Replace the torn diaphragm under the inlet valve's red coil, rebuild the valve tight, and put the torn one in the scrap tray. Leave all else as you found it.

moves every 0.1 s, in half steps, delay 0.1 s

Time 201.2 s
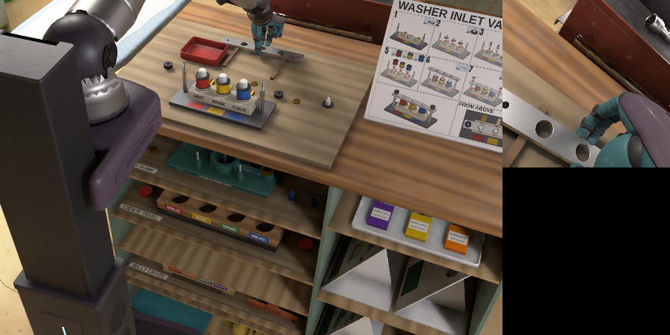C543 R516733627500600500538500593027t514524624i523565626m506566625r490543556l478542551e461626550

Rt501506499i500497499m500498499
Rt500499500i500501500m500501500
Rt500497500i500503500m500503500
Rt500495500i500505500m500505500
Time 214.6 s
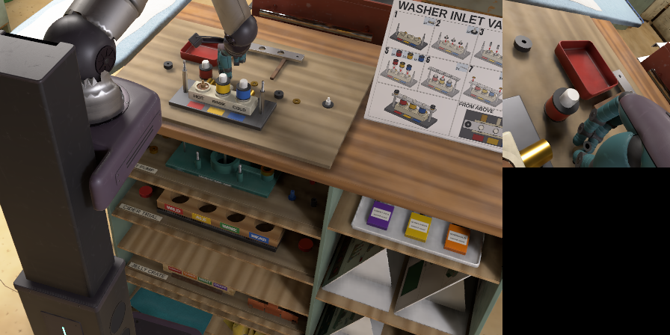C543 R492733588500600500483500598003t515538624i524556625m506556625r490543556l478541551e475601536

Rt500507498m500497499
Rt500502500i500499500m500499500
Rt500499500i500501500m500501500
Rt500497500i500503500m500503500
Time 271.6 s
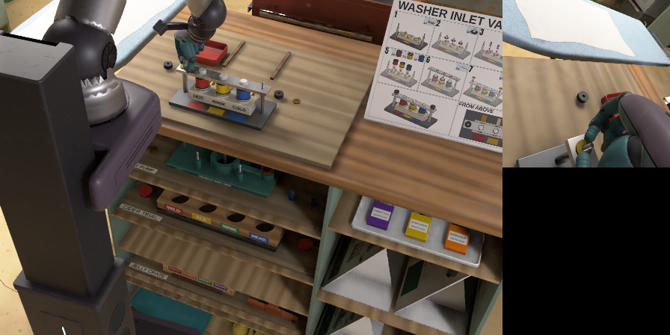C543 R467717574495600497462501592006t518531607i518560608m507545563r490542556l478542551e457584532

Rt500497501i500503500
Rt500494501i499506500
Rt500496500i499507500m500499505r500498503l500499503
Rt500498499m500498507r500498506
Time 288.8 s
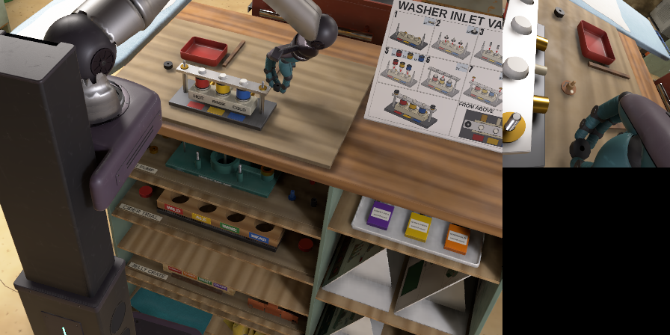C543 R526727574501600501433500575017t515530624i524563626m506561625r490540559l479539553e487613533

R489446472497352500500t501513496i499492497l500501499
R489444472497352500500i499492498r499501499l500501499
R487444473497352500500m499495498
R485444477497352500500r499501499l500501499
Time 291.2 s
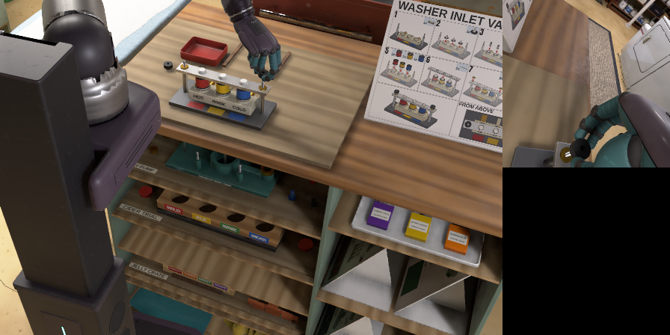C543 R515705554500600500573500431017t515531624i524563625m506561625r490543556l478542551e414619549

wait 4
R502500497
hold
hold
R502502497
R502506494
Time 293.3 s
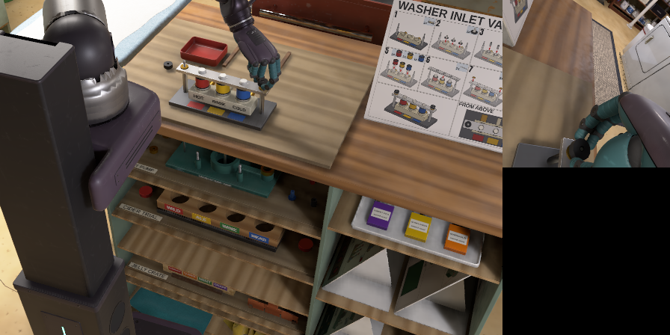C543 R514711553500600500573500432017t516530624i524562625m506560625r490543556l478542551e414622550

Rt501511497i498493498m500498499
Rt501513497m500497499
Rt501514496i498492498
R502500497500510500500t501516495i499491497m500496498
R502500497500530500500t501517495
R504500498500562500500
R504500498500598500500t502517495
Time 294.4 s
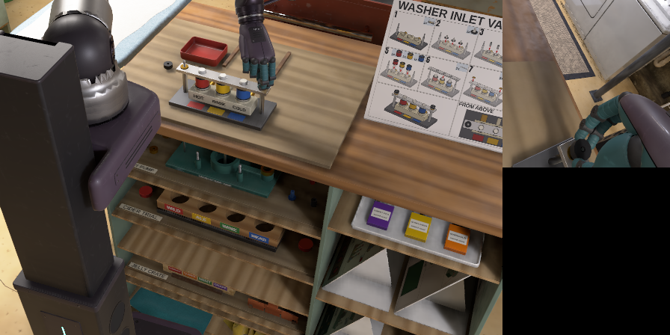C543 R515711554501600501507501400016t513530624i524561625m506561624r490543556l478542551e433630554

R501500496499654502500
R502500494500654503500e637484479
R502500494500654503500e623464471
R502500494500654503500
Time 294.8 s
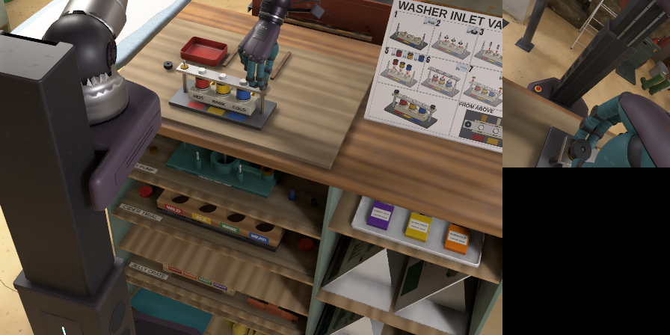C543 R514711554501600500432501427016t513530624i524561625m506561624r490543556l478542551e454628552

R502500494500656503500
R502500494502656501500t507517495
R501500496502656501500
R501500496502656501500
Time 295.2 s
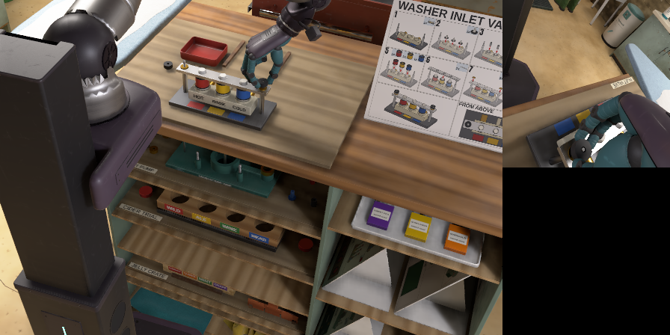C543 R515711554501600500400501490016t513530624i524561624m506561624r490543556l478542551e463623549

R501500496502656501500
R502500494502656501500e476444492
R499500494502656501500
R499500494502656501500
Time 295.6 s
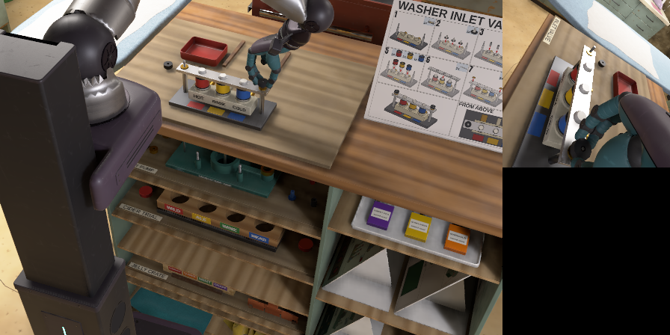C543 R515711554501600500426501567016t515531624i524562625m506561624r490543556l478542551e463614546

R499500494502654501500e422446502
R499500494500654500500
R498500496500654500500
R498500496501656498500e378456497
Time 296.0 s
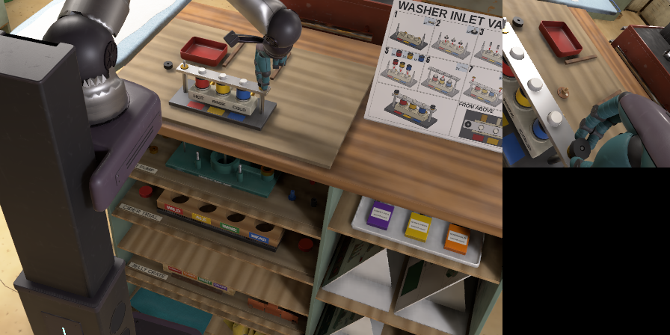C543 R515711554500600500500500600016t516530624i524562625m506560624r490543556l478542551e453605546

R498500496501656498500i498490497m500497499
R498500496501656498500
R498500496501656498500
R500500497501656498500
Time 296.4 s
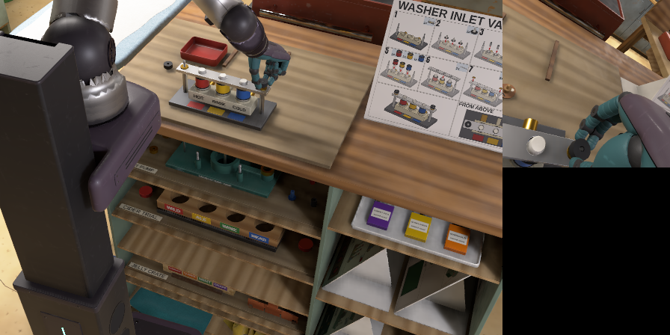C543 R515711553499600500574501568016t516530624i523562625m506559624r490543556l478542551e437598544

R500498497500656497500
R500498497498656499500e548470478
R498498499500654500500t503519494i499493498m500499500
R497500498499654502500
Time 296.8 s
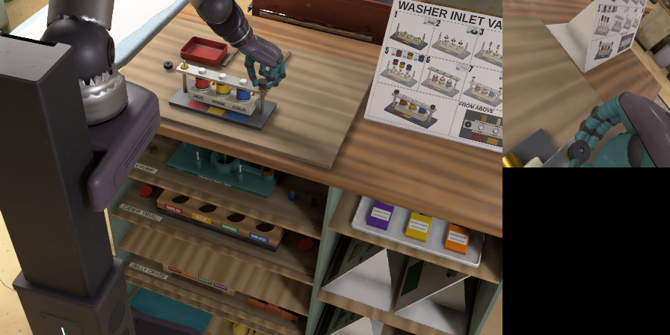C543 R515711553501600500598500480016t515528624i523560624m506558624r490543556l478542551e440588539

R497500498499654502500e566544521
R497500498499656502500
R498500499500642503500t503511498i500497499m500499500
R500500497500614503500t501500500i500499500m500499500
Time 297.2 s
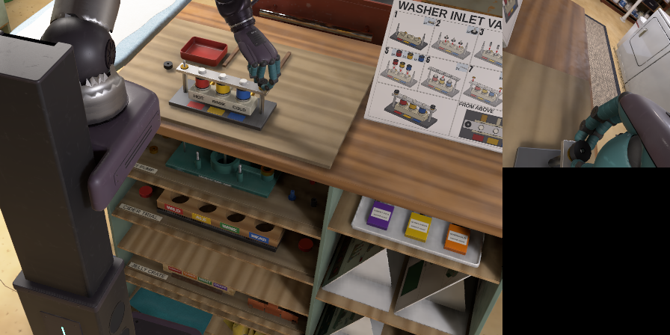C543 R515711553501600500552500414016t514529624i523560625m506560625r490543556l478542551e449596542

Rt500497500i500501500m500501500
R501500498499514502500t501495500i500504500m500503500
R501500498499460502500t502495500i500507500m500508500r500499502l500499501
R500498497500410500500t502496500i500507500m500509500r500498504l500499504
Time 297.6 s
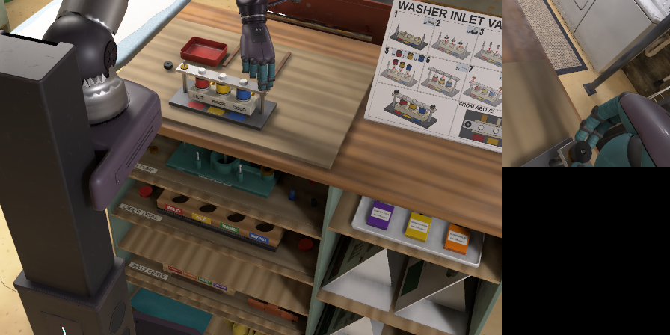C543 R515711553500600500518500402022t513525624i523562625m506561625r490543556l478542551e454599543

R500498497500378500500t501500500m500506500r500497505l500499503e437446481
R498496499500358500500t501502500r500499506l501499505
R497498500500350500500l500500503
R497498500500348500500r500501504l500500503
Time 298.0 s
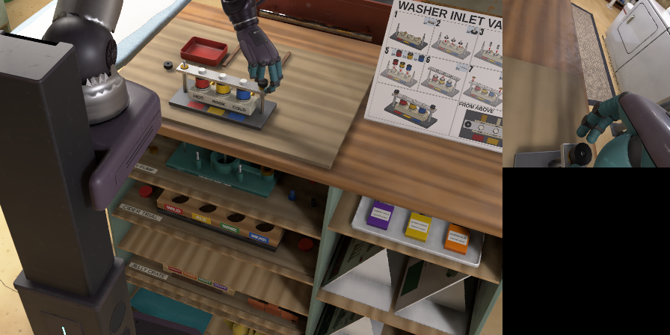C543 R516711553500600500567500426031t514523624i523569625m506569625r490540561l478540555e446592541

R496498499500348500500i501501501r500500502l500500502
R494500498500350500500t499502500r500500502
R491500498499350502500e440556535
R491500496499350502500t499503500r500499501l501500501e464578546
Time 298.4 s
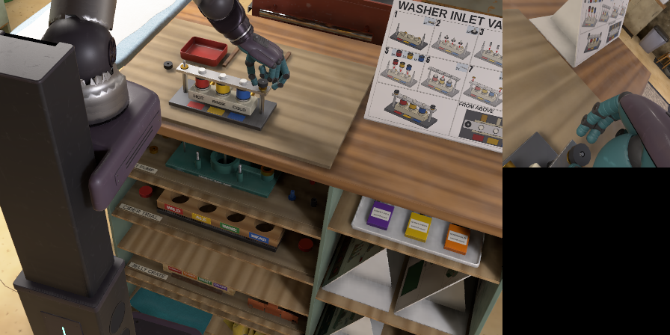C543 R516711554500600500600500509032t516523625i524570626m506569625r490541565l478540558e435591541

R491498496499350502500e508582543
R495496496500348500500l501499501e557572534
R498496496503348500500t500499500
R499496494503346500500e612554513
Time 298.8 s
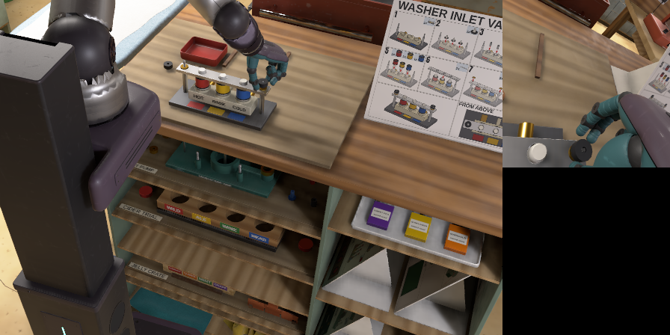C543 R515711554500600498562501578029t515526625i524570626m506569625r490540566l479539559e439602546

R499498494503348502500
R499498494502348504500e606556501
R500498493500348503500
R500498493500346503500
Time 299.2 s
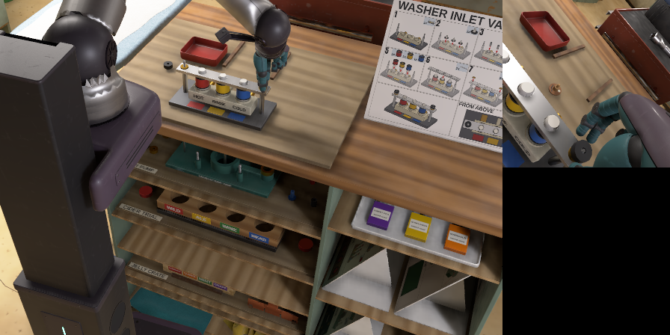C543 R515711554501600499495501600031t515524625i524570626m506569625r490540566l479539559e452608547

R500498493500346503500
R502498494500348503500e545564503
R501498496500348503500
R501498496499348502500e518540503
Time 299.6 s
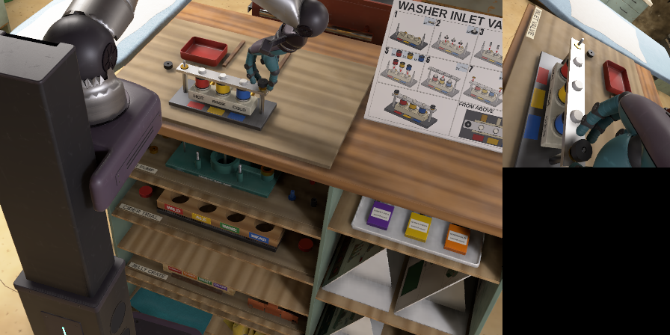C543 R515711554501600500417501555031t515524625i524570626m506569625r490540566l479539559e463619548

R501498496499348502500
R500498497499348502500
R501498498499348502500
R500498500497348500500
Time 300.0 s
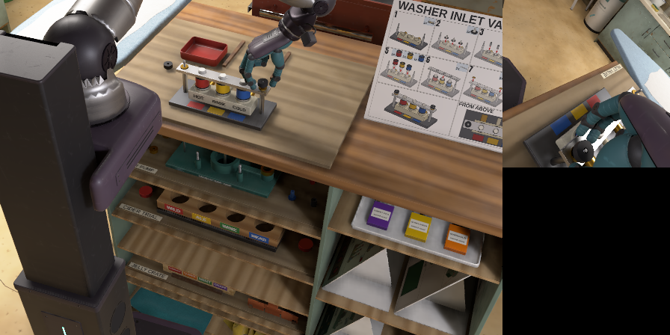C543 R515711553501600500401501486031t515524625i524570626m506569625r490540566l479539559e463623548

R500498500497348500500
R500498500498348499500e388516524
R500498500498346499500
R500498500498346499500e357504512
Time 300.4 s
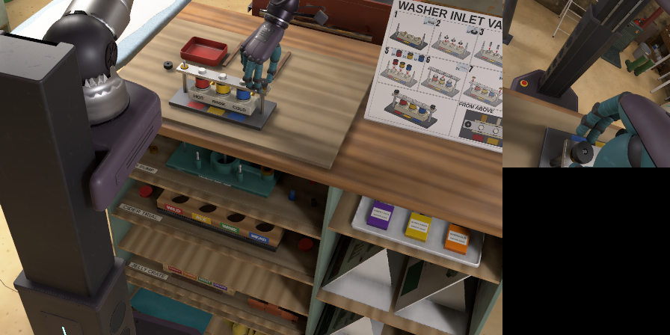C543 R515711553500600501452501413031t515524625i524570626m506569625r490540566l479539559e446626553

R500496500498346499500t500506500i500494500m500496501
R500496500498346499500
R500496500498356499500t500506499i500493499m500495500
R500496497497380498500t500500499i499493500m500494500
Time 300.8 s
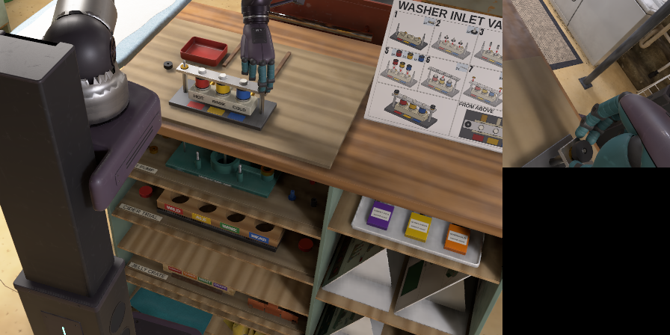C543 R515712553499600501522501402024t515527625i524565626m506567626r490540566l479539559e429625553

R500496497498412496500m500494500
R500498497500448497500i499500500m500495500
Ri500501499m500494499
Rt500505499i500494498m500497498
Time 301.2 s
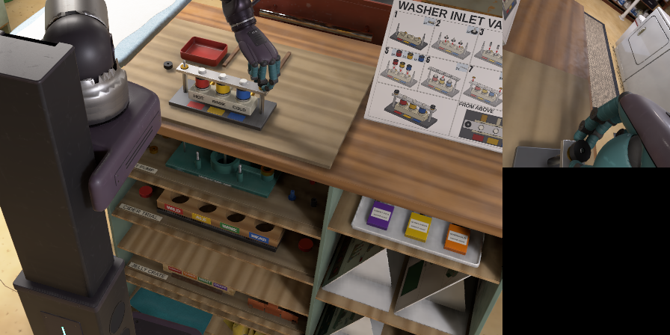C543 R515711553500600499571500430020t516526624i523562626m506561626r490540566l479539559e417619550

Rt500511498i499491498m500495498r500500498l500500498
Rt501515497i499490498m500494497r500500497
Rt501515496i498490497m500493496l501500497
R501498498500508500500t500511497i499492498m500494497r500500497
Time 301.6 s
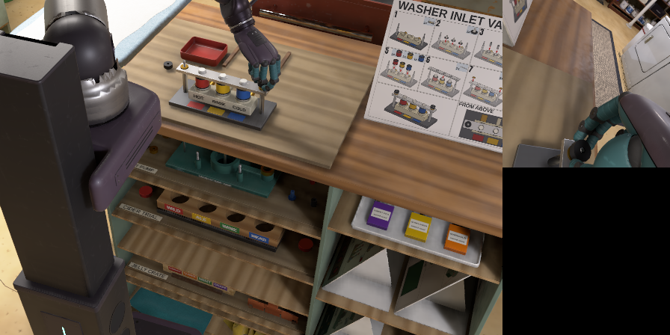C543 R515711553500600500573500431017t516528624i524560626m506560626r490540564l479539558e417619550

R501498498500528500500t500511497r500500497l501501497
R501498498500558500500t501513496i498491497m499493497
R501500498500594500500t501515496i497490497m499492497r500500497l500500498
R501500498500624500500t502510497i498492497m499494497l500500498
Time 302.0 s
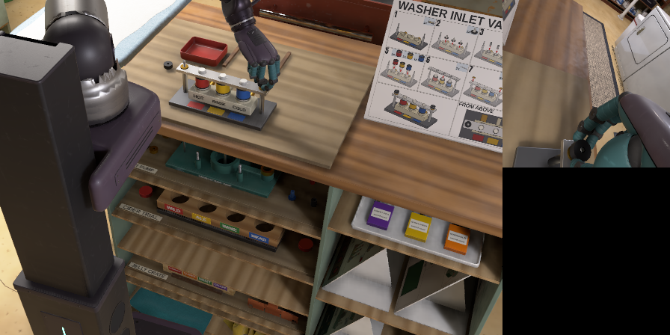C543 R515711553500600500559500419016t514529624i525560626m506560625r490540561l479540555e421623551

R500500497500642500500t503512497i498491497m500493497r500501497l500500498
R500500497500650500500t504514497m500492497l500501498
R500498497502652501500t504515496i498490497
R501498498500652503500m500491496r500501499l500501499
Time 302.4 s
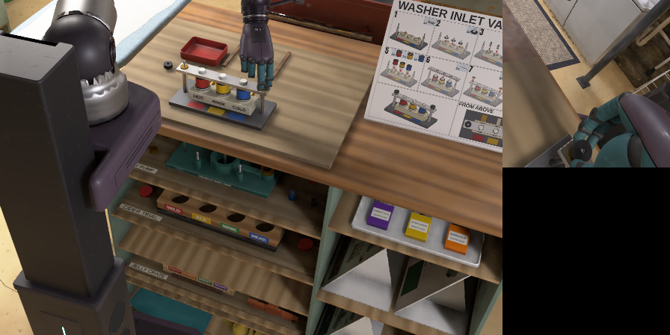C543 R515711553501600500498500400016t514529624i524559626m506560625r490540558l479540552e434627553

R502498497500652503500t505515495l500501499
R502500497500654503500r500501499
R502500497502654501500e605460468
R502498497502654501500
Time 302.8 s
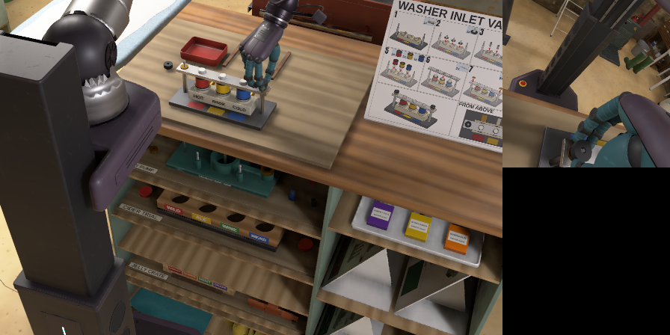C543 R514711554501600499419501441016t514529624i524559626m507560625r490541557l478541551e458626550

R502498497502654501500t505516496m499492497r499501499
R504498495502654501500
R504498495502656501500
R504498495503656500500
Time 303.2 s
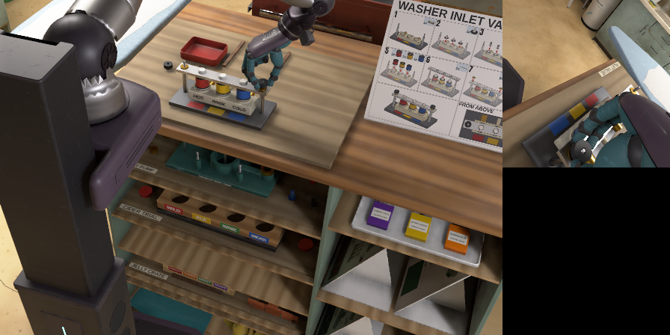C543 R514711554501600499400501509016t514529624i524559626m506560625r490542556l478541551e465620547

R504500495503656500500t506516496i497489496r500501500
R504500495501656498500
R502500494500656500500e444440496
R502498494500656500500
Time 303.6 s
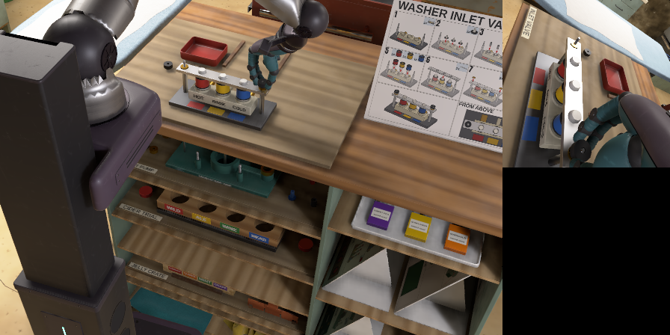C543 R515711554500600500440500580016t516529624i524560626m506559625r490543556l478541551e463610545

R502500491500654500500e410448501
R500500490501654498500t502516495m500494498e394452502
R499500492501654498500e384456499
R499500492500656500500
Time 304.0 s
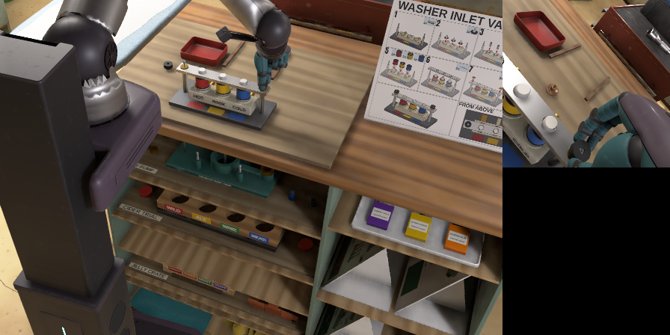C543 R515711554500600500519500598016t518528624i524559626m506558625r490543556l478541551e451602545

R499500492500656500500
R497500490498656499500t501518495i498490496m500495497
R498500493498654499500
R498498493498654499500
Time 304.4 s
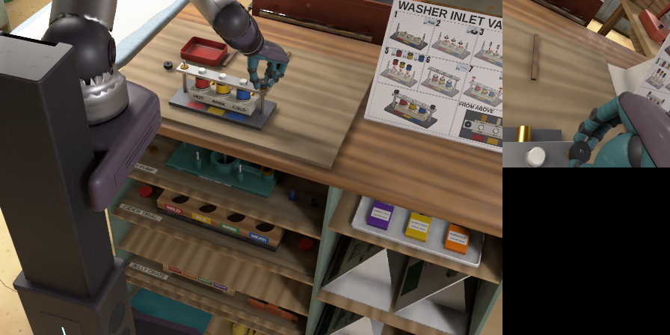C543 R516712554499600501590500543016t516527624i523558625m506558625r490543556l478541551e436592541

R498498493498654499500e527480487
R495498494498654499500
R495498494497654500500
R494498495499654502500t505518495i499492497m500495498
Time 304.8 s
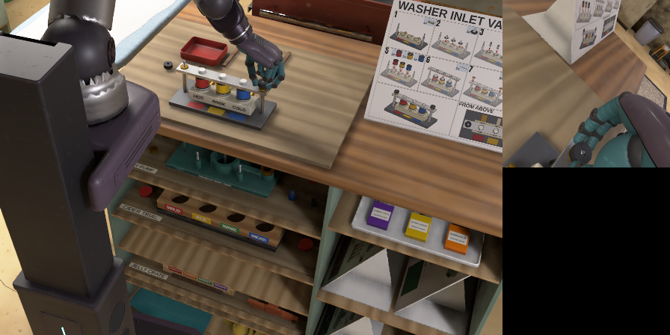C543 R516711554501600501593499463016t513527624i523558625m506559625r490543556l478541551e440591540

R495498496500654503500e572556523
R495500496499644504500t504511498i499495499m500497499
R497498498499616504500t501501500i499499500m500499500
R498498499498574503500t500498500i499501500m500501500
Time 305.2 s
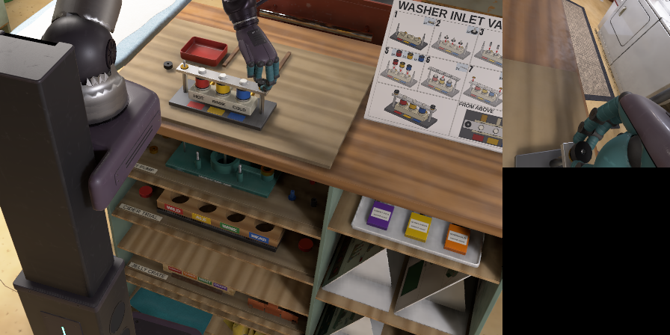C543 R515712553501600501537500407017t513528624i524558626m506560626r490543556l478541551e450599544

R498498499499518502500t500496500i499503499m500503499
R498500499499464502500t501493500i500510499m500508499r500499501l500499501
R497498498500414500500i500511499m500510499r500500503l501498503
R500498497500380500500t501500500i500509500r500499504l501498505e439448482
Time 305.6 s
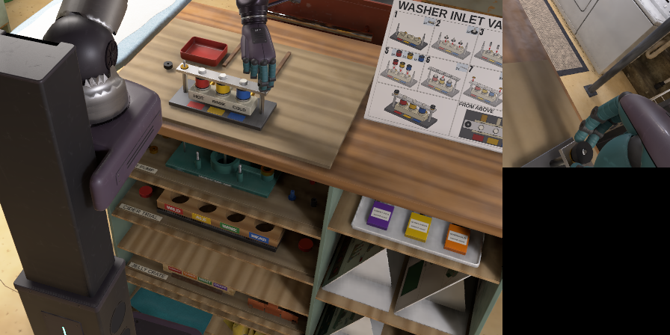C543 R515712553500600500528500404028t513522624i523565625m506566625r490542557l478541552e449598544

R500498497500360500500t501503500i500503501m500502501r500497504l500499503
R498498499499350502500i500499501m500499501r500498505l500500502
R498498499497348500500r500499505l500500502
R496500499498346499500
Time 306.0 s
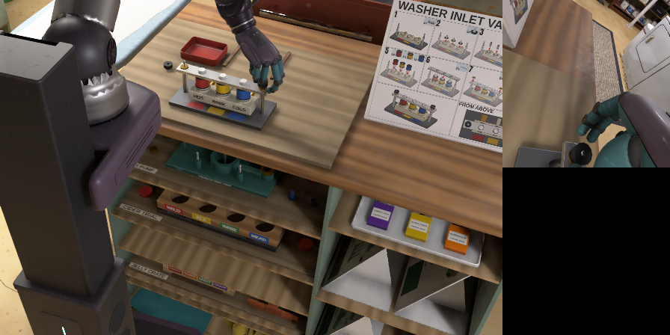C543 R516711553500600500579500439032t514523624i523570626m506570626r490540562l478539555e442592541

R494500498500346500500r500500502
R492500494499346502500r500500501l500500502e461538523
R492500494499346502500t499502500r500500501e488558533
R492498494499346502500e524564535
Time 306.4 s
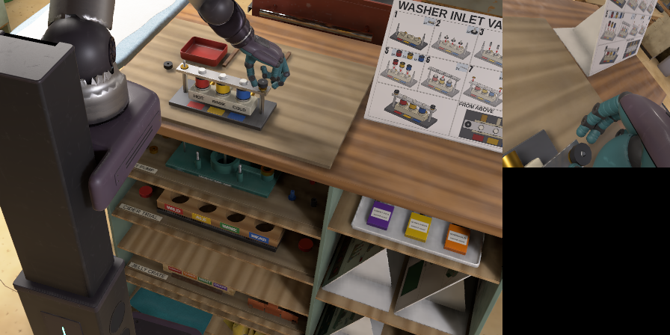C543 R516712554500600500596500528031t515523625i523569626m506569626r490540565l478539558e434593542

R494498495502348501500l501500501e566560529
R498498493502348501500e597554519
R498498493502348501500
R499500492502346501500
